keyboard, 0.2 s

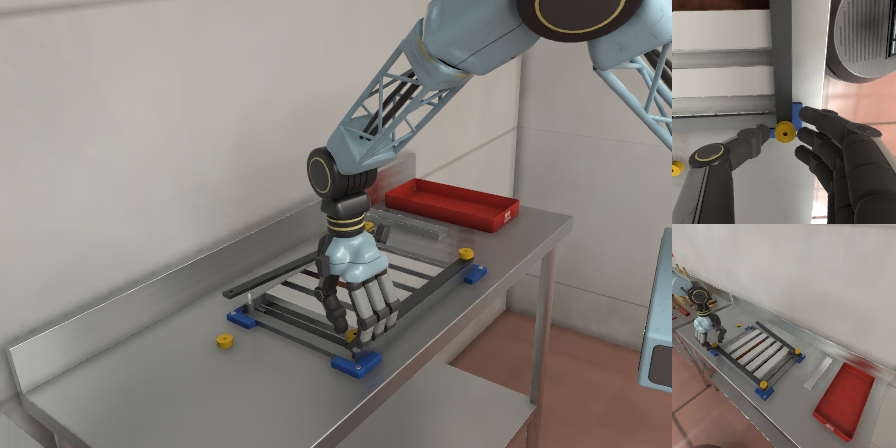R 1 595 932, 3 100 -3, 72 -4 -69, 36, tips 0 -31 176, 30 28 178, 0 28 178, -30 28 178. Camera 665, -2 40 92, 100 5 0

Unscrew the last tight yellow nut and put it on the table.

> f1 x5 thumb 0 3 0 index 0 -2 0 middle 0 -3 0 ring 0 -2 1
